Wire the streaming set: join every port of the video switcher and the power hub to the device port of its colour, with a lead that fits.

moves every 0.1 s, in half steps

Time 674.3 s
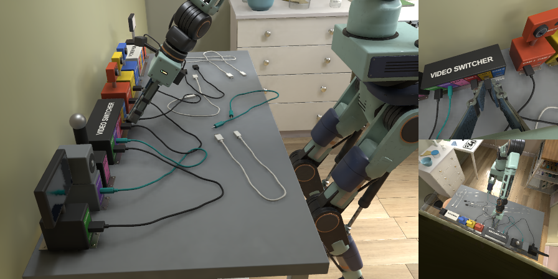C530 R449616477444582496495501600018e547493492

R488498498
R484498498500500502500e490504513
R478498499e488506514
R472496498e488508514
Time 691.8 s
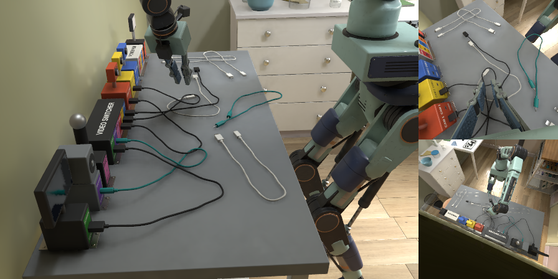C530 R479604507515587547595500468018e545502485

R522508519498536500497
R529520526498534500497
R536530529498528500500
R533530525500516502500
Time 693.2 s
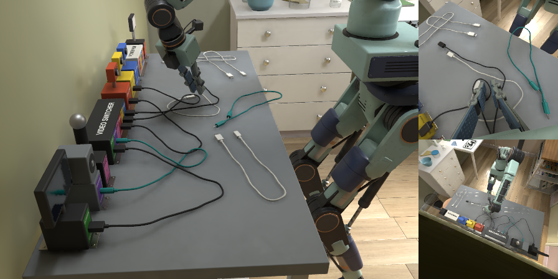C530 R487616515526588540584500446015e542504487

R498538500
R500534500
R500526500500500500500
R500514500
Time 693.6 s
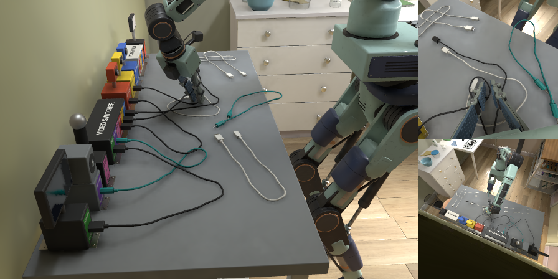C530 R487622515526588540584500446015e540509487

hold
hold
R500500500500500500485
hold
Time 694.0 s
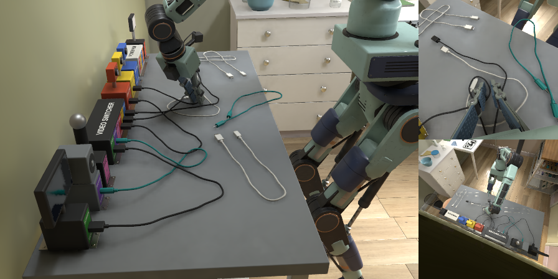C530 R487623515526588540584500446011e540509487

hold
hold
hold
hold
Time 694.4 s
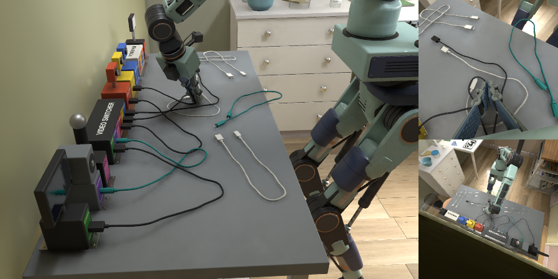C530 R487623515526588540584500446002e540509487

hold
hold
R500484500
R500470498
R500464486500506500500
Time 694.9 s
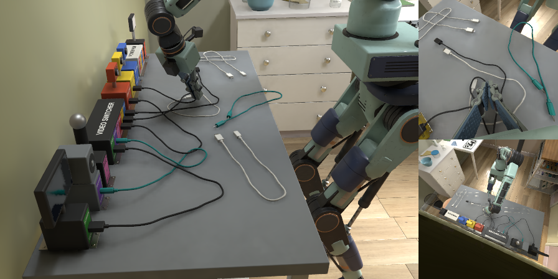C530 R487618514526588540584500446002e541507487

R500468470500514500500
R499482451500524498500
R498500439500530498500
R500514443500528498500
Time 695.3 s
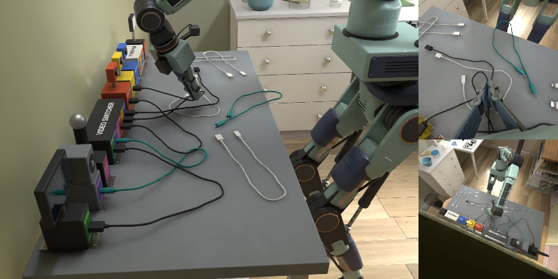C530 R486616504533588535573501431002e540510486

R502520454498522500500
R506526471498514500500
R508528483
R510518489497500495500
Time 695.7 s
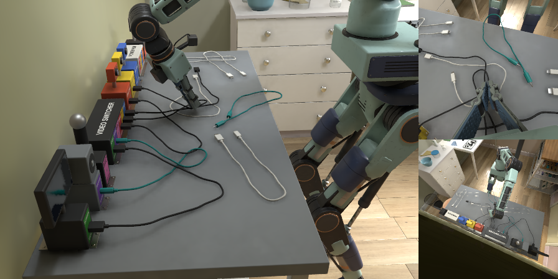C530 R485620500535588533566502425002e538515485

R512510489497500495513
hold
hold
hold
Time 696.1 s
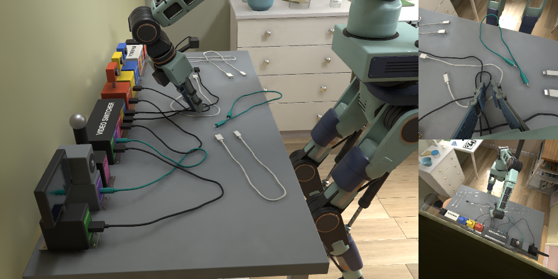C530 R487621498536588532567500425015e538516485

hold
hold
hold
hold
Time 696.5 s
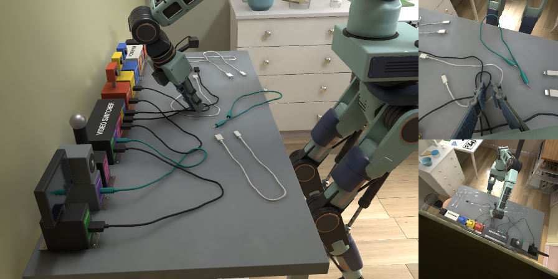C530 R487621498536588532566500425015e538516485

hold
hold
hold
hold
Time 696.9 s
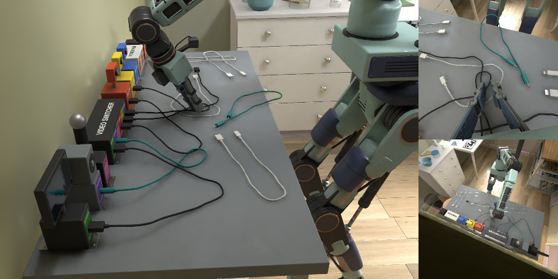C530 R487621499536588532566500425015e538516485

hold
hold
hold
hold
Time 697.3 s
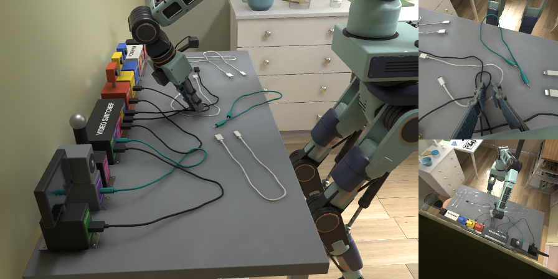C530 R487621499536588532566500425015e538516485

hold
hold
hold
hold
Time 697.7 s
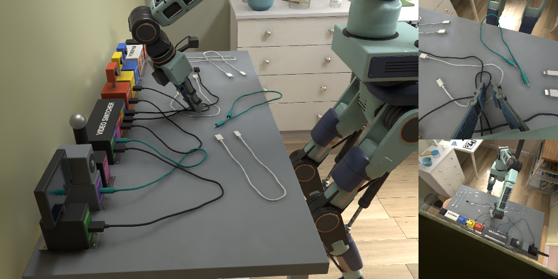C530 R487621499536588532566500425015e538516485

hold
hold
R500484500
R499468504500498500503
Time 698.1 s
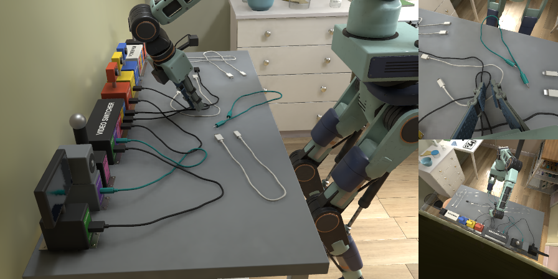C530 R487619499536588532567500425015e538516485

R492456515500492498503
R485452532503484496504
R475460549507474495500
R470476560507468495503
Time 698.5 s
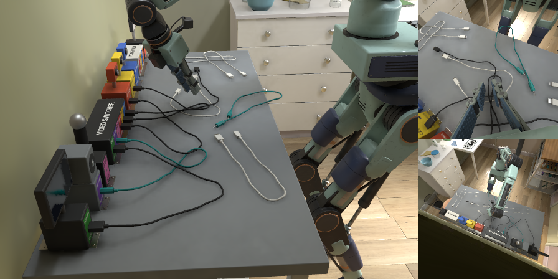C530 R484610505534586538575500434020e539511487

R466486568507466495500
R466490572509468495500
R464506572509474495500
R467524566506482497500
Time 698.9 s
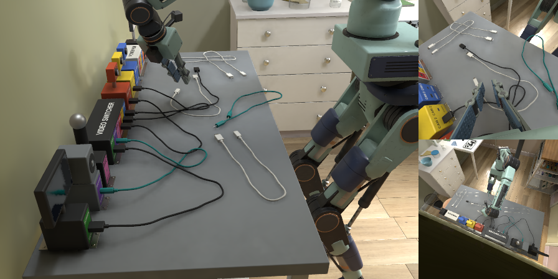C530 R476609520527583550588499453023e536513490

R475528551502490500500
R486520530
R494512513
hold
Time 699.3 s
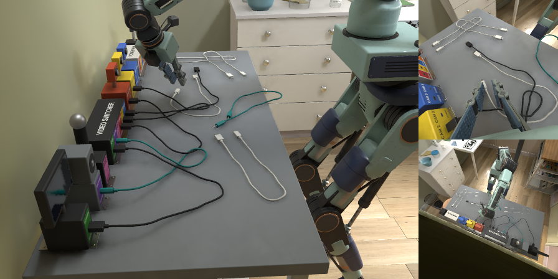C530 R472613528525582551590500457023e534517493

hold
hold
hold
R495508507500492500497
R492520515500482500500
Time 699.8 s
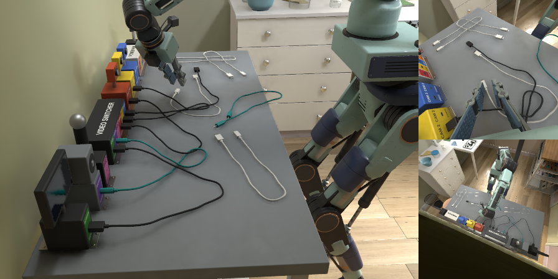C530 R472614528524582552591500457023e534517492

R491530519500476498500e500498500
R489536519500474498500e500500502
R492534513500484500500
R497530506
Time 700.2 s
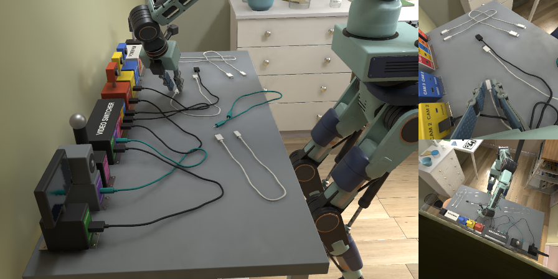C530 R470621532516582555597499474020e533517492

R500516502500498502500
hold
R500504500500500500480
R500504500
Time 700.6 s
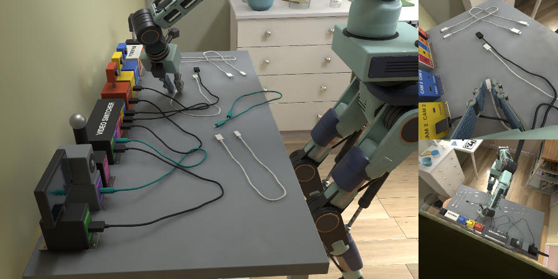C530 R470623533515582556597500475018e533518492

hold
hold
hold
hold
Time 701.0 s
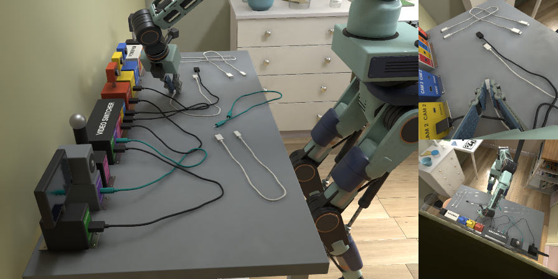C530 R470623533514582556597500475011e533518492

hold
hold
R502484498
R502462498
R498438502500490500500
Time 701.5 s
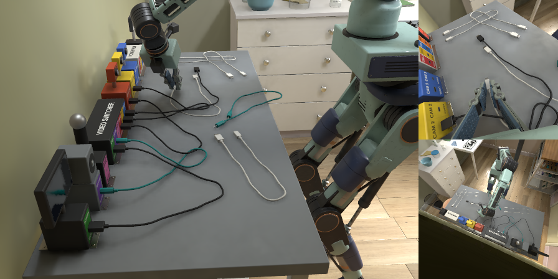C530 R470619532515582556597500475011e534516492

R496430501500480500500
R494448501500472500500
R490472503500464498500
R490492503500462498500
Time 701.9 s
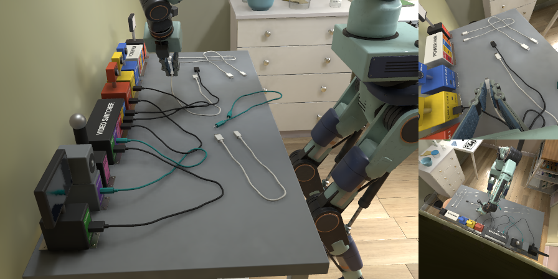C530 R468608533501582557600499499011e540504491

R490498503500462500500
R492500503500462502500
R492500503498462500500
R492500503498462500500
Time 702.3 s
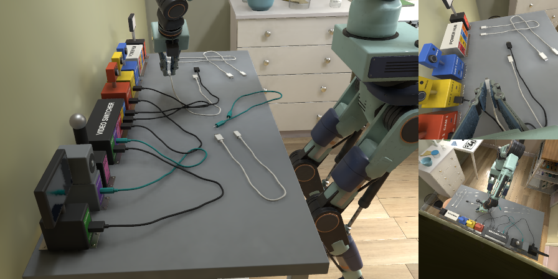C530 R466608534487582555597499524011e545497491

R490500503500460500500
R490500503500460500500
R490500503500462500500
R491500505498464500500
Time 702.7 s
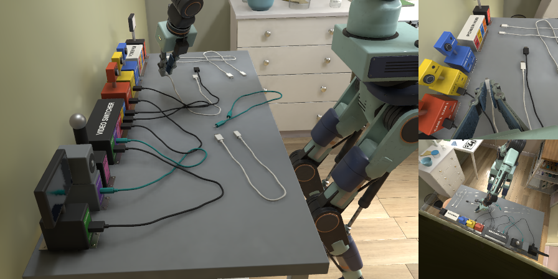C530 R464608534469582548583499555011e549491492

R489498505498462500500
R490500503500462500500
R490500503500462500500
R491500505498462500500
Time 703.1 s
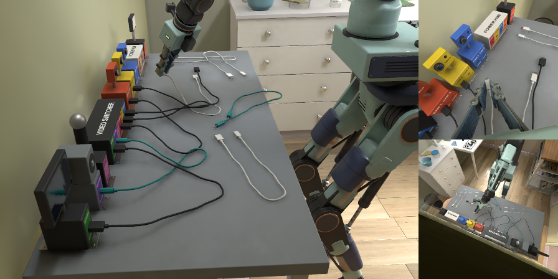C530 R462608535458582538567499574011e551487496

R491500505498462500500
R489500505500462500500
R490500503500462500500
R490500503498462500500
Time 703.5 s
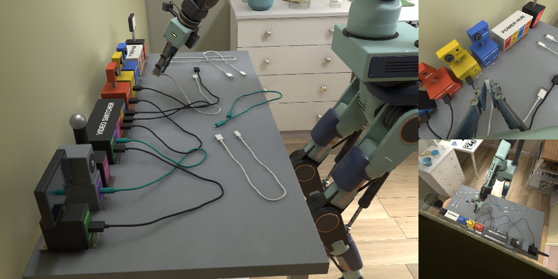C530 R459608536448583522539500592011e550483504

R489500505498460500500
R489500505498460500500
R487504504500462498500
R481512503500462498500
